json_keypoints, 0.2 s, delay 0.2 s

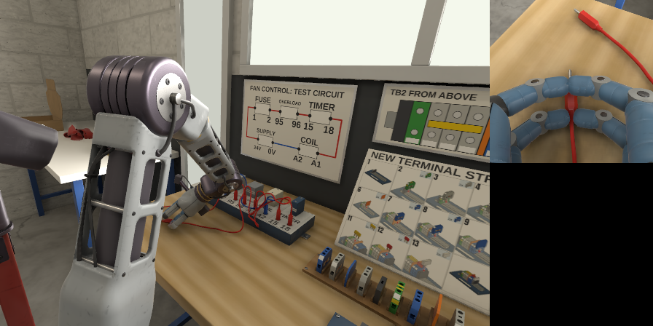R 618 312 814, -36 64 -68, 87 49 1, 0, tips 18 -8 131, 18 4 131, -18 9 130, -18 -10 130. Base. Camera 247 -312 1246, 72 62 -32, 66 -75 5
{"arm": {"points": [661.0, 235.3, 895.6, 609.1, 307.5, 814.4, 626.5, 317.4, 814.5], "thumb": [18.1, -8.2, 130.5], "index": [18.4, 3.9, 130.8], "middle": [-18.4, 9.1, 129.9], "ring": [-18.4, -9.7, 129.7]}, "base": [0.0, 0.0, 0.000]}

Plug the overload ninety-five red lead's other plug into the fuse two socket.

{"arm": {"points": [662.3, 241.1, 929.1, 610.5, 311.5, 846.2, 627.8, 321.5, 846.3], "thumb": [18.1, -2.9, 127.5], "index": [18.4, -4.2, 125.8], "middle": [-18.4, 2.0, 126.0], "ring": [-18.4, -2.6, 125.9]}}
